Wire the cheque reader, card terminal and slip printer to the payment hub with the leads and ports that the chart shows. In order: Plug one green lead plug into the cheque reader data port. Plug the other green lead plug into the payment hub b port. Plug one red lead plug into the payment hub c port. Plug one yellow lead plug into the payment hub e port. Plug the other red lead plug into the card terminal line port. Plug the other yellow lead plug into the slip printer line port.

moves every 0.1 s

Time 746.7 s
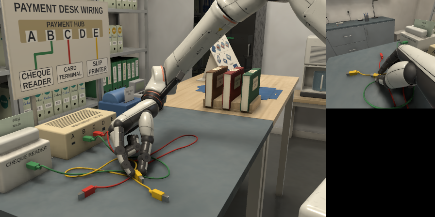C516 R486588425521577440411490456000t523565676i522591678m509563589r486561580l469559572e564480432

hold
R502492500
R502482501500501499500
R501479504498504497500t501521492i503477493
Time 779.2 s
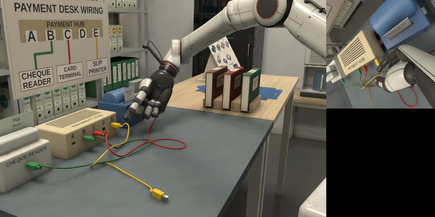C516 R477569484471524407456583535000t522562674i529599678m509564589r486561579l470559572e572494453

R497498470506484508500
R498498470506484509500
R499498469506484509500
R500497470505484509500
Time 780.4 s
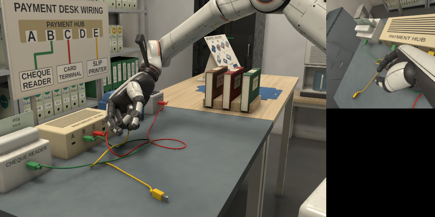C516 R479569447523546414412548502000t522562674i529599678m509564589r486561579l470559572e565486440

R504498474503485510500
R504497475503485511500
R505498475503485511500
R506497476502485511500
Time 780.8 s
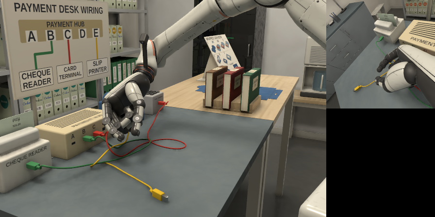C516 R482569437534555423407533483000t522562674i529599678m509564589r486561579l470559572e564483436

R506497475502484511500
R505498476502485511500
R506498476502485511500
R506499477502485511500
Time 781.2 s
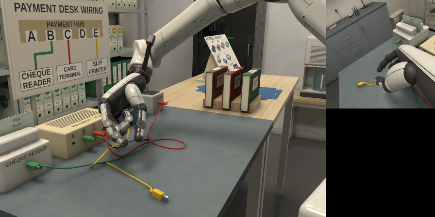C516 R484569427540564434409518462000t522562674i529599678m509564589r486561579l470559572e563481431

R506501477501485511500
R506503477501485512500
R507504478501486512500
R508507478500487511500
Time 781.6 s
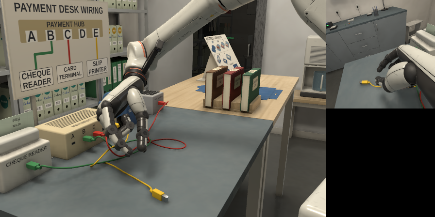C516 R486571418541573445418504443000t522562674i529599678m509564589r486561579l470559572e562479426

R509516480500490508500
R510522484500493505500
R507515491
R503505497500499501500
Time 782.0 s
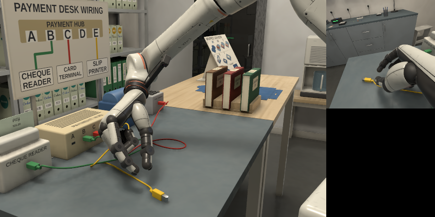C516 R489579412541575449423499436000t522562674i529599678m509564589r486561579l470559572e560479424

R501499501
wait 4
R501499501
hold
hold
hold
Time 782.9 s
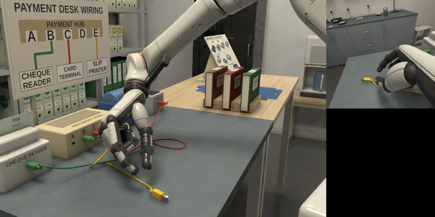C516 R489579413541576449423499436000t522562674i529599678m509564589r486561579l470559572e560479425

R509501492
R517504484
R520511482
R517517484
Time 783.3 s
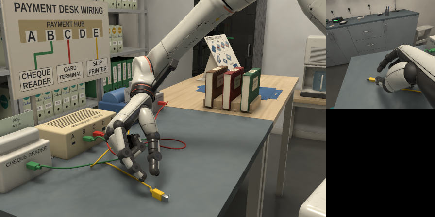C516 R494581407541576449423499436000t522562674i529599678m509564589r486561579l470559572e563476422

R510518491
R504514497
R502507500
hold
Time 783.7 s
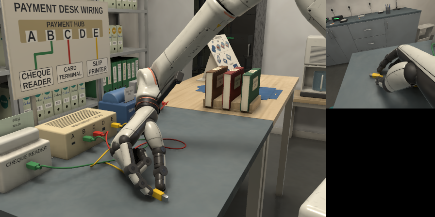C516 R497588405541576449423499436000t522562674i529599678m509564589r486561579l470559572e562477423

R501499500500500500500
R501499500
hold
R501500500
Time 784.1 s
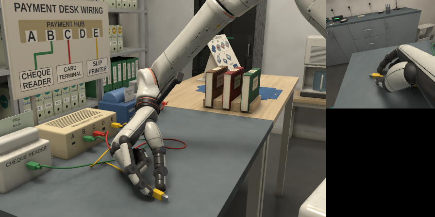C516 R497588405542575449423499436000t522562674i529599678m509564589r486561579l470559572e562477423

R501501500
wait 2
R502501499t499499501
R502502499
Rt498498501
Rt497498500
Rt496497500
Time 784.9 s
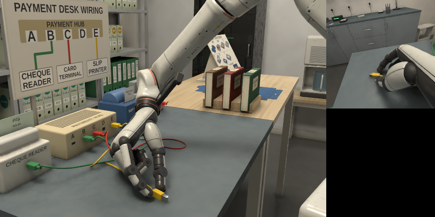C516 R497588405542575449423499436000t523562675i529599678m509564589r486561579l470559572e561477423

Rt495497500
Rt498495502i494503500m499498517r500496514l500496513
R502501500t498496502i492501500
R502500500i494500500m500500512l500498509
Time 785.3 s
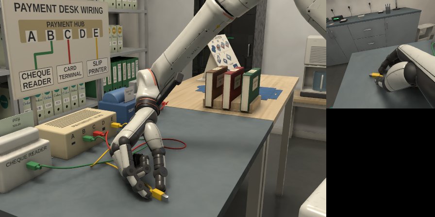C516 R497588405542575449423499436000t523561675i523601678m508561605r486557592l470555584e561477423

Rt498498502i498497500
Ri499496500
Ri499495500
Ri499495500
Ri499494500
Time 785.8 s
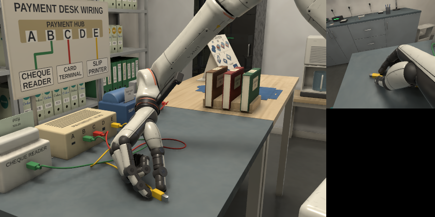C516 R496588405541575449423498436000t523561677i522598678m509562605r486557593l470555585e561477423

Ri500493499
Ri500493499
Ri500493500
Rt498502499i500496499
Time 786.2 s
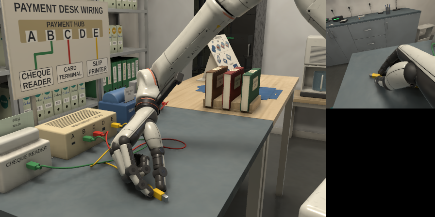C516 R496588405541575449423498436000t523561677i522592678m509562605r486557593l470555585e561477423

Rt500512495i502487496m500500496r500500497l501501497
Rt501522491i503480493r500500496l501501496
Rt501523490i503479493m500500495r500500496
Ri503479493m500500495r500500496l501501496
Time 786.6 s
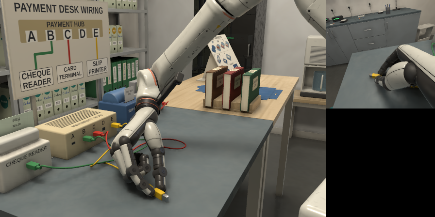C516 R497588405541575449423498436000t523563676i522590677m509562601r486557589l470556581e561477423

Rr500501496
Rm500500496r500501496l501501497
Rm500500496r500501496l500501497
R502499500
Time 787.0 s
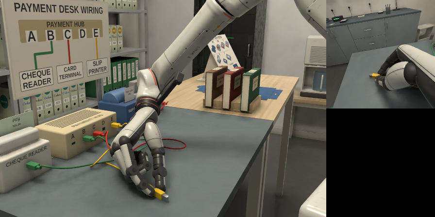C516 R497588405541575449423498436000t523563675i522590677m509563595r486558584l470558577e561477423

R502491500m500500496r500501496l500501497
R501482501t501518493i503481494m500500496l500501497
R501479506498503498500t500515494i502485495m500501496r499501497
R501482513496506495500t500509497i501491498m500501497r499502498l500501498
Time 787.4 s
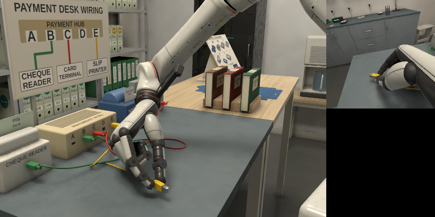C516 R497582406541575448422499437000t523563676i522590678m510563590r486559580l469559573e564475422

R501488520495510491500
R500492525493512489500t500508497i501491498r500502499
R501495527492513488500t500511496i502488497
R501495528493513488500t500513495i502486496
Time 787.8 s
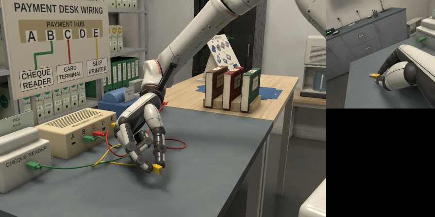C516 R496578415542563434413506451000t523562676i522590678m510564589r486561579l469560572e564478428

R502495527493514488500t501516494i503484495
R502495526493513489500t501518493i503481494
R501495526493513489500t501521491i503479493
R501495526494513489500t501514495i502486496
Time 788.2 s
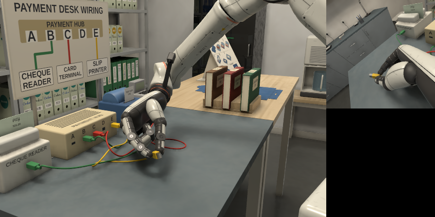C516 R496575426536548420407517468000t523563676i522590678m510564589r486561579l469560572e566482436

R502495526494513489500t501510496i502489497
R502495526493513489500t501513495i502487496
R503496526493513488500t501516494i502484495
R503496525493513489500t501518493i502482494
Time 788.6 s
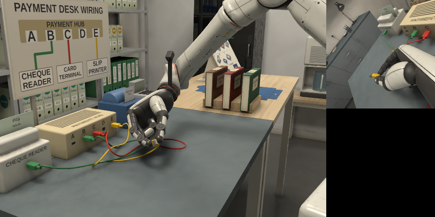C516 R496573437526533409406532484000t523562676i522590677m510564589r486561579l469560572e569484442

R502495525493513489500t501516494i502484495
R502497525493513489500t501518493i503482495
R503497525494513489500t502520492i504480494
R503497524494513489500t502521491i504478493
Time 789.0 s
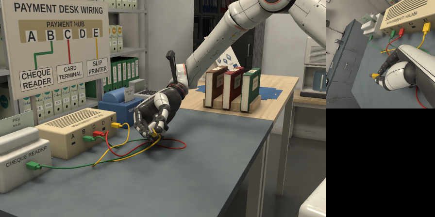C516 R496571448512520403412547499000t523563676i522590678m510564589r486561579l469560572e572486447

R503497524494513489500
R503497525493513488500
R503497524493513489500
R503498524493513489500
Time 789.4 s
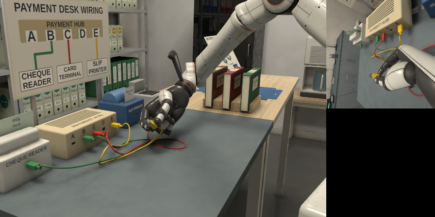C516 R496569459495509401422562510000t523563675i522590678m510564589r486561579l469560572e576487450

R503498524493514488500
R503498523494513489500
R503498523494513489500
R503498523494513489500
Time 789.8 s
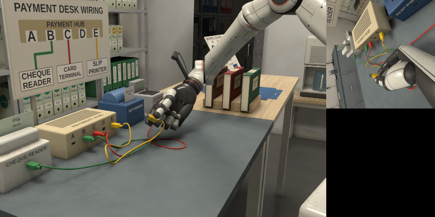C516 R496568470475501403436575517000t523563675i522590678m510564589r486561579l469560572e580487452

R503499523493514488500
R503499523493513488500
R503499522494513489500
R503499522494513489500
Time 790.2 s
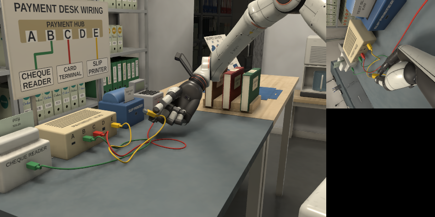C516 R496568481456497410455587519000t523563675i522590678m510564589r486561579l469560572e583486454

R503499522493513489500
R503499523493514488500
R503500522494513488500
R502499522494513489500
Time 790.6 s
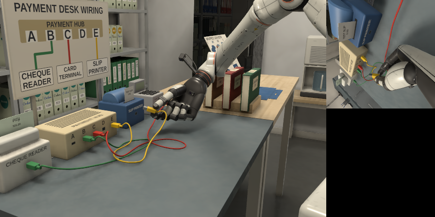C516 R496568491438498421475595517000t523563675i522590678m510564589r486561579l469560572e586485454

R502499521493513489500
R502499522493514488500
R502499522493514488500
R502499521494513489500
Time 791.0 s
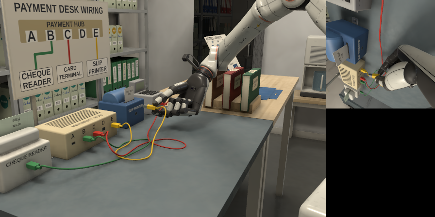C516 R496568502424502436494599509000t523563675i522590678m510564589r486561579l469560572e588484454

R502499522494513489500
R500500521493513488500
R497505518493513488500
R493512515493513489500
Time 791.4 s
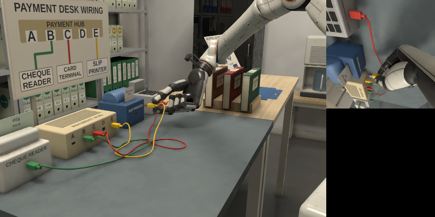C516 R495569512413510451513599498000t523563675i522590678m510564589r486561579l469560572e587485455

R490516509495511491500
R490516505496508493500
R494509502498505496500
R498503500t503520492
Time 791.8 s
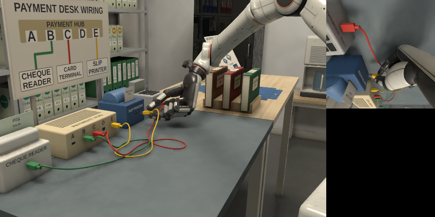C516 R491576516409517461522597490000t523563675i522590678m510564589r486561579l469560572e585488456

Rt501521491
Rt500514494i502484495
Rt499507497i500491497m500501500
Ri501491498
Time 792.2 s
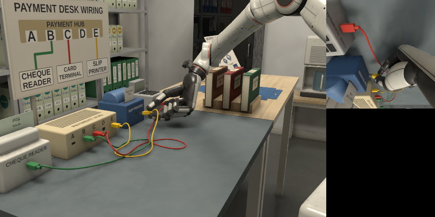C516 R491576516409517462522597490000t523562675i522590677m510564589r486561579l469560572e585487456

hold
R501499498
hold
hold
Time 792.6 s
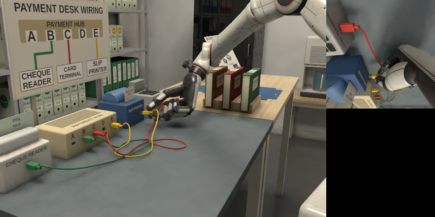C516 R491576516409517462522597490000t522562675i522591678m510564589r486561579l469560572e585487455

hold
R495501504500500498500
R491503507501501496500
R492502505t500510497i501489497
R498499501t501512496i502487496
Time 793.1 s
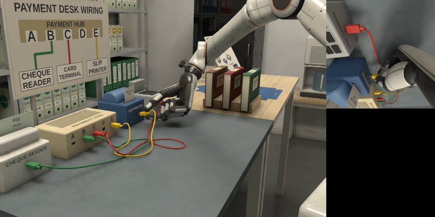C516 R488577518410521462526596490000t522562675i522590678m510564589r486561579l469560572e583490456

Rt500508497i501491497
hold
hold
R499499501500501501500
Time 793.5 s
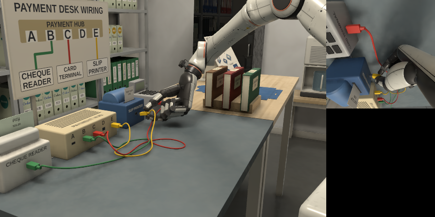C516 R488577518410520463526596490000t522562675i522590677m510564589r486561579l469560572e583489456

R497499502499501502500
R495499502
R494499502
R496498501
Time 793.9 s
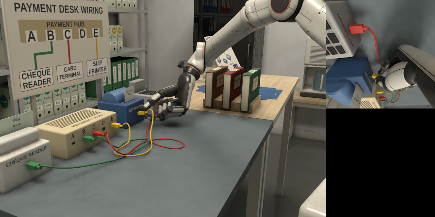C516 R486577519409519463524596489000t522562675i522591677m510564589r486561579l469560572e582491457

Rt501510497i502490498
Rt501512496i502487497
Rt502514495i503484496
Rt502516494i503482495
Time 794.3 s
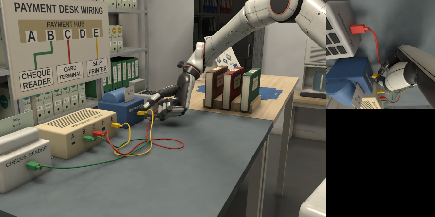C516 R486577519409519463524596489000t521563675i522591678m510564589r486561579l469560572e582492457

Rt503522491i504476492l500500501
R498501500499500501500t504528487i505470489
R497503501498500501500t504528487
R495503501498500501500t504528487
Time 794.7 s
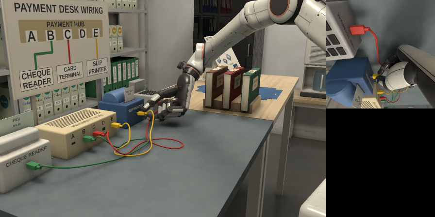C516 R486578520409518463524596488000t521564675i523591678m510564589r486561579l468560572e582493458

R493501501i504469488
R493499501500500499500
R492498501
R491498500501500499500
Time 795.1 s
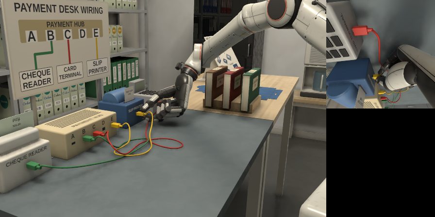C516 R484578521409519462525596487000t518565674i521591678m510564589r486561579l468560572e580496459

R490498500502500499500
hold
R494498499
hold
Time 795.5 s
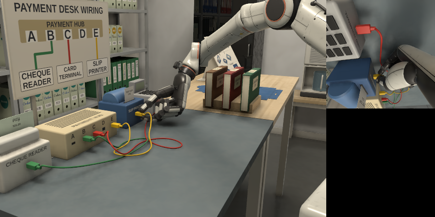C516 R483578521410521463527596488000t518566674i521592678m510564589r486561579l468560572e580496459

hold
R497498498
R500499497
R501499497
R502499497
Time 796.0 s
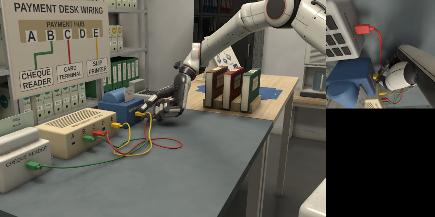C516 R483578521409520463526596488000t519565674i521591678m510564589r486561579l468560572e580495459

hold
hold
Rt502500499i501496498l502500500
Rt501493500i499507500
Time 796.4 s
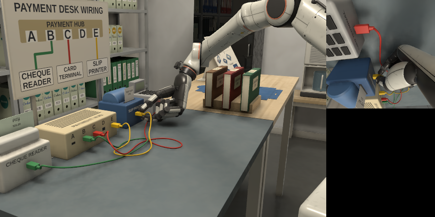C516 R483578520409520463526596489000t520563675i522592677m510564589r486561579l469560572e580494458

Rt502492499i499506499
Rt502493500i499508500
Rt500500501i502504500
Rt499504501i504501501
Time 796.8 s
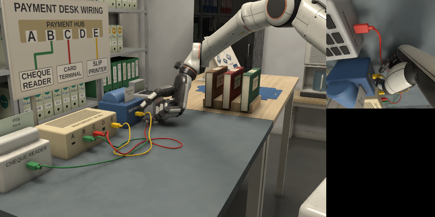C516 R484578520409520463526596488004t521557675i522599677m510564589r486561579l469560572e580494458

Rt499505500i504499501
Ri504498501
Ri504497501
Rt500501500i504498501
